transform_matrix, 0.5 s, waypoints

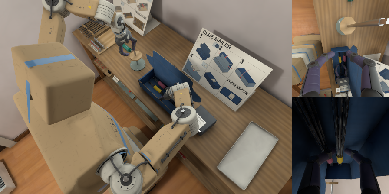R 456 34 20, 0 52 -86, -100 -1 0, 21, tips 0 -19 146, 0 18 146. L 432 278 252, 15 0 -99, 99 0 15, 30, tips 0 24 146, 0 -23 147. Base. Camera 111 -380 1029, 22 42 -88, 76 -64 -12
right matrix: 0.004 -1.000 -0.005 0.456 -0.856 -0.006 0.517 0.034 -0.517 0.002 -0.856 0.020; gripper: 0.021; thumb: 0.000 -0.019 0.146; index: 0.000 0.018 0.146
left matrix: 0.000 0.989 0.147 0.432 1.000 0.000 0.001 0.278 0.001 0.147 -0.989 0.252; gripper: 0.030; thumb: 0.000 0.024 0.146; index: 0.000 -0.023 0.147
base: 0.000 0.000 0.000

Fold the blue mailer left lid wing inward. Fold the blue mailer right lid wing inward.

right matrix: 0.008 -1.000 0.014 0.451 -0.882 0.000 0.472 0.031 -0.472 -0.017 -0.881 0.164; gripper: 0.029; thumb: 0.000 -0.024 0.146; index: 0.000 0.022 0.146
left matrix: -0.001 0.988 0.153 0.523 1.000 0.000 0.005 0.230 0.005 0.153 -0.988 0.249
